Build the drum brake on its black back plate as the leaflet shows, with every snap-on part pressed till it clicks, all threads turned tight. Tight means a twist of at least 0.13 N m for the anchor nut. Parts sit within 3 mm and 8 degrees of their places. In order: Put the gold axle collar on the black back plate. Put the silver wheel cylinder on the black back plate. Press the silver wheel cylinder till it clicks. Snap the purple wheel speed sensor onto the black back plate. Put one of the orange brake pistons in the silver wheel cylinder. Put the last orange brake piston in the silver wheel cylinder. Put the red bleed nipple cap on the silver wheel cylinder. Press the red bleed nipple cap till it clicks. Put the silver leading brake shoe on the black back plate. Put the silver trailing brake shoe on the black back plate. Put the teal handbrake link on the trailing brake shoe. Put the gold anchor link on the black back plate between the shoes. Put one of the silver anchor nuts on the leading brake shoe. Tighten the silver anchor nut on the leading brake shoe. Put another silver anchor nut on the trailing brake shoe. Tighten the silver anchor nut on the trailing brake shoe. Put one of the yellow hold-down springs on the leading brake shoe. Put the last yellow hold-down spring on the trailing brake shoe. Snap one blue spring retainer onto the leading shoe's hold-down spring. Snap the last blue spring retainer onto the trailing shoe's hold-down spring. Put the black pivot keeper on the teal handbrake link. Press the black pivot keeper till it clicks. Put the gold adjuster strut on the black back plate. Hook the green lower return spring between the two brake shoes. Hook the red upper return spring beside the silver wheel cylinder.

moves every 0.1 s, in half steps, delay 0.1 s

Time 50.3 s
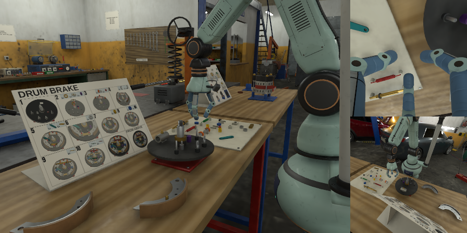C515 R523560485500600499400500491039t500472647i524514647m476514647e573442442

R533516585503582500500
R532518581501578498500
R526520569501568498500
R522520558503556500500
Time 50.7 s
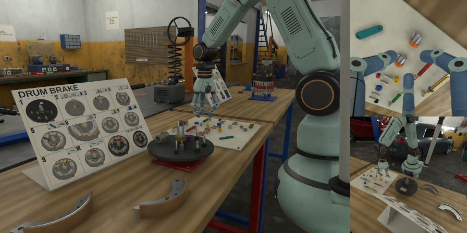C515 R531564506500600499417500556039t500472647i524514647m476514647e571447454

R517518545502544501500
R516524540502538501500
R515532538501536498500
R511538527501528498500
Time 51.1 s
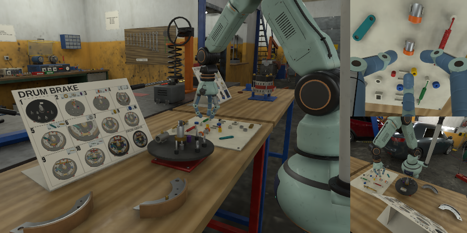C515 R534569516500600500441500581039t500472647i524514647m476514647e570452461

R506542515502514501500
R502532504502504501500
R500514500
R500504500500500500500
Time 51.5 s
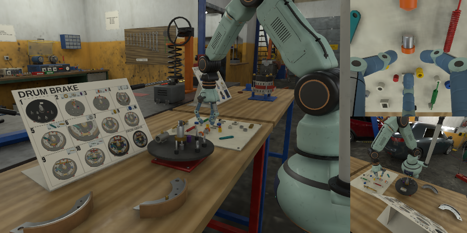C515 R536576519500600500450500586039t500472647i524514647m476514647e568455465

R500500500
hold
R500506500
R501518498
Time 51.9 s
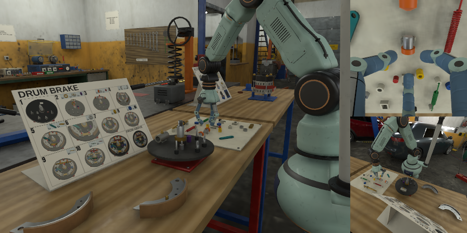C515 R536577519500600500450500586039t500472647i524514647m476514647e568455466

R503526500
R502528501
R500526500
R498520499
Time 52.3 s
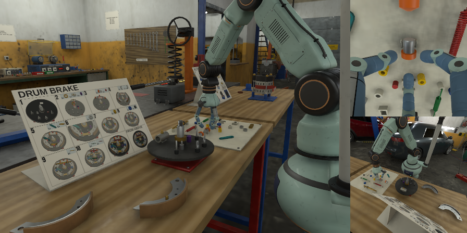C515 R536582519500600500450500586039t500472647i524514647m476514647e567457468

R500514500
hold
hold
Rt500505500i496497500m504497500
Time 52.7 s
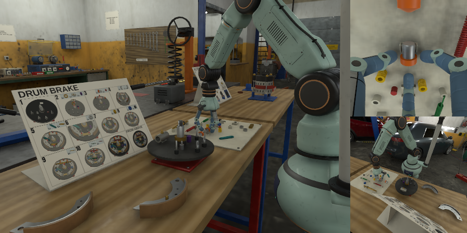C515 R536585519500600500450500586039t500472647i524514647m476514647e566458469

hold
Rt500505500i496497500m505497500
Rt500505500i495498500m505498500
Rt500505500i495498500m505498500
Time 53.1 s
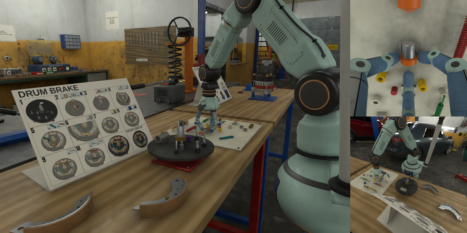C515 R536585519500600500450500586029t500478647i520511647m481511647e566458469

Rt500501500i499500500m505497500
Rm505497500
Rt500499499i501499499m505497500
Rm505497500
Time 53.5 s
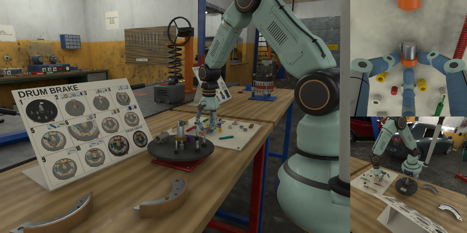C515 R536585519500600500450500586024t500478647i519512647m487508647e566458469

Rm505497500
Rt500504499i496497498m503498498
Rt500509497i489494495m508495494
Rt500513495i484490492m513493491
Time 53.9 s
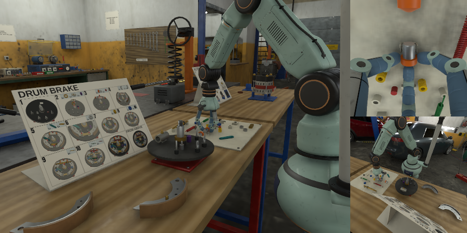C515 R536585519500600500450500586018t500480646i518512646m492504645e566458469

Rt500513495i484489492m512493492
Rm509495494
R500492500t500508496i491491495m503498498
R500482500
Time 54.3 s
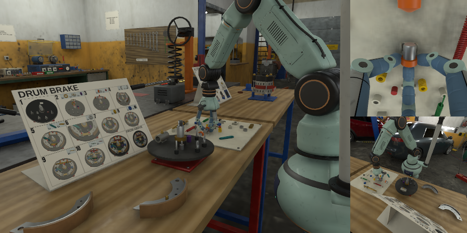C515 R536584519500600500450500586014t500481646i517512646m495503643e566458469

R500474500
R500470500m504498498
R500480500
Ri492490496
